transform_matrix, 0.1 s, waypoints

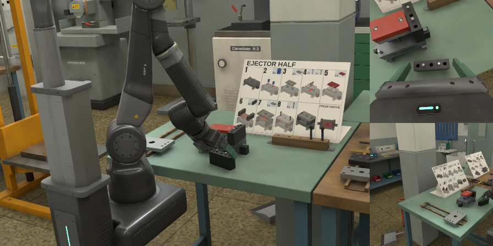R 337 -160 56, 64 -17 -75, -26 -96 0, 110. Base. Camera -932 -913 652, 78 54 -31, 55 -83 -8
matrix: 0.725 -0.264 0.636 0.337 -0.200 -0.964 -0.173 -0.160 0.659 -0.002 -0.752 0.056; gripper: 0.110
base: 0.000 0.000 0.000

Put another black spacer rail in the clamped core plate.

matrix: 0.722 -0.271 0.637 0.340 -0.205 -0.963 -0.176 -0.161 0.661 -0.003 -0.750 0.042
